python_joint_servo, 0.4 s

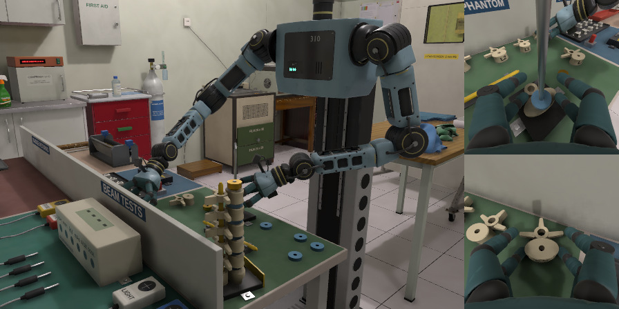R joints 33 35 -58 61 70 -10 72, 630 -225 32, 74 34 -59, 42 -91 0, 69, tips 19 -43 131, 19 42 131, -19 33 132, -19 -33 132. L joints -17 15 -36 103 4 -17 88, 400 -19 68, 69 -57 -44, -63 -77 1, 44, tips 19 30 131, 19 -30 131, -19 -30 131, -19 30 131. Torso joints 816. Base. Camera 1064 781 484, -61 -74 -26, -77 64 0
right.servo_j([0.575, 0.613, -1.021, 1.058, 1.219, -0.169, 1.251])
right.gripper.move(0.069)
right.move_thumb(0.019, -0.043, 0.131)
right.move_index(0.019, 0.042, 0.131)
right.move_middle(-0.019, 0.033, 0.132)
right.move_ring(-0.019, -0.033, 0.132)
left.servo_j([-0.294, 0.266, -0.635, 1.806, 0.077, -0.296, 1.527])
left.gripper.move(0.044)
left.move_thumb(0.019, 0.030, 0.131)
left.move_index(0.019, -0.030, 0.131)
left.move_middle(-0.019, -0.030, 0.131)
left.move_ring(-0.019, 0.030, 0.131)
torso.move(0.816)
base.move(0.000, 0.000, 0.000)

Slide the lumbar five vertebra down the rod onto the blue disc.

right.servo_j([0.505, 0.629, -0.890, 1.173, 0.981, -0.257, 1.421])
right.move_index(0.019, 0.043, 0.131)
right.move_middle(-0.019, 0.015, 0.129)
right.move_ring(-0.019, -0.015, 0.129)
left.servo_j([-0.321, 0.285, -0.625, 1.877, 0.076, -0.334, 1.528])
left.gripper.move(0.045)
left.move_index(0.019, -0.031, 0.131)
left.move_ring(-0.019, 0.029, 0.131)
